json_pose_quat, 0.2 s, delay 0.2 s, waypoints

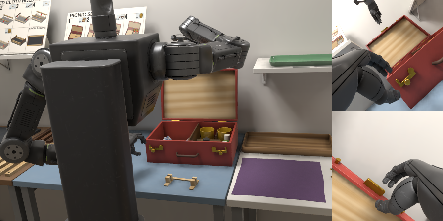R 703 -95 1202, 25 1 -97, 97 3 25, 34, tips 13 16 104, 20 62 105, 5 63 105, -9 34 55, -18 33 50. L 350 64 906, 72 -19 -67, -65 18 -74, 37, tips 13 -15 104, 20 -64 105, 5 -64 105, -8 -34 55, -18 -33 50. Base. Camera -895 -493 1468, 90 32 -29, 31 -95 -8
{"right": {"position": [0.703, -0.095, 1.202], "rotation": [0.089, 0.691, 0.711, 0.093], "gripper": 0.034, "thumb": [0.013, 0.016, 0.104], "index": [0.020, 0.062, 0.105], "middle": [0.005, 0.063, 0.105], "ring": [-0.009, 0.034, 0.055], "little": [-0.018, 0.033, 0.050]}, "left": {"position": [0.350, 0.064, 0.906], "rotation": [0.247, -0.554, 0.726, -0.323], "gripper": 0.037, "thumb": [0.013, -0.015, 0.104], "index": [0.020, -0.064, 0.105], "middle": [0.005, -0.064, 0.105], "ring": [-0.008, -0.034, 0.055], "little": [-0.018, -0.033, 0.050]}, "base": [0.000, 0.000, 0.000]}

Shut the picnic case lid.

{"right": {"position": [0.736, -0.094, 1.194], "rotation": [0.051, 0.695, 0.715, 0.054], "gripper": 0.024, "thumb": [0.013, 0.019, 0.104], "index": [0.020, 0.061, 0.104], "middle": [0.005, 0.061, 0.104], "ring": [-0.009, 0.034, 0.056], "little": [-0.018, 0.034, 0.050]}, "left": {"position": [0.351, 0.065, 0.906], "thumb": [0.013, -0.014, 0.104], "little": [-0.017, -0.033, 0.049]}}
